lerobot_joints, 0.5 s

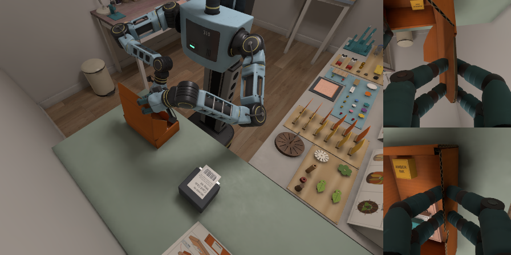R joints 77 31 -93 125 -127 90 95, 402 -49 63, 37 0 -93, -93 0 -37, 0, tips 19 -8 130, 19 6 130, -19 7 129, -19 -7 131. L joints 47 35 -28 105 -94 75 48, 525 61 250, 25 -80 -54, 96 16 22, 0, tips 18 9 131, 19 -4 129, -19 -6 130, -19 7 131. Torso joints 656. Base. Camera 757 514 752, -44 -39 -81, -67 74 0
{"right_j1.pos": 77.0, "right_j2.pos": 31.3, "right_j3.pos": -93.5, "right_j4.pos": 124.7, "right_j5.pos": -126.9, "right_j6.pos": 89.6, "right_j7.pos": 94.8, "right_grip.pos": 0, "right_thumb_x.pos": 18.5, "right_thumb_y.pos": -8.0, "right_thumb_z.pos": 130.1, "right_index_x.pos": 18.6, "right_index_y.pos": 5.8, "right_index_z.pos": 130.2, "right_middle_x.pos": -18.6, "right_middle_y.pos": 6.6, "right_middle_z.pos": 129.2, "right_ring_x.pos": -18.6, "right_ring_y.pos": -6.8, "right_ring_z.pos": 130.6, "left_j1.pos": 46.7, "left_j2.pos": 35.2, "left_j3.pos": -28.0, "left_j4.pos": 105.0, "left_j5.pos": -93.5, "left_j6.pos": 75.1, "left_j7.pos": 48.2, "left_grip.pos": 0, "left_thumb_x.pos": 18.4, "left_thumb_y.pos": 8.6, "left_thumb_z.pos": 130.8, "left_index_x.pos": 18.6, "left_index_y.pos": -4.4, "left_index_z.pos": 129.4, "left_middle_x.pos": -18.6, "left_middle_y.pos": -6.1, "left_middle_z.pos": 129.7, "left_ring_x.pos": -18.6, "left_ring_y.pos": 7.0, "left_ring_z.pos": 130.6, "t1.pos": 656.3, "forward.pos": 0.0, "left.pos": 0.0, "turn_left.pos": 0.0}

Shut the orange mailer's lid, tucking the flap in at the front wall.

{"right_j1.pos": 77.0, "right_j2.pos": 31.3, "right_j3.pos": -93.6, "right_j4.pos": 124.8, "right_j5.pos": -127.1, "right_j6.pos": 89.6, "right_j7.pos": 94.9, "right_grip.pos": 6, "right_thumb_x.pos": 18.5, "right_thumb_y.pos": -13.5, "right_thumb_z.pos": 130.2, "right_index_x.pos": 18.6, "right_index_y.pos": 11.6, "right_index_z.pos": 130.3, "right_middle_x.pos": -18.6, "right_middle_y.pos": 12.4, "right_middle_z.pos": 129.3, "right_ring_x.pos": -18.6, "right_ring_y.pos": -12.2, "right_ring_z.pos": 131.0, "left_j1.pos": 36.5, "left_j2.pos": 40.7, "left_j3.pos": -25.7, "left_j4.pos": 116.8, "left_j5.pos": -99.6, "left_j6.pos": 63.3, "left_j7.pos": 24.8, "left_grip.pos": 6, "left_thumb_x.pos": 18.3, "left_thumb_y.pos": 14.8, "left_thumb_z.pos": 131.2, "left_index_x.pos": 18.6, "left_index_y.pos": -10.5, "left_index_z.pos": 129.9, "left_middle_x.pos": -18.6, "left_middle_y.pos": -12.0, "left_middle_z.pos": 129.9, "left_ring_x.pos": -18.6, "left_ring_y.pos": 12.5, "left_ring_z.pos": 131.2, "t1.pos": 656.1, "forward.pos": -0.1, "left.pos": -0.1, "turn_left.pos": 0.0}
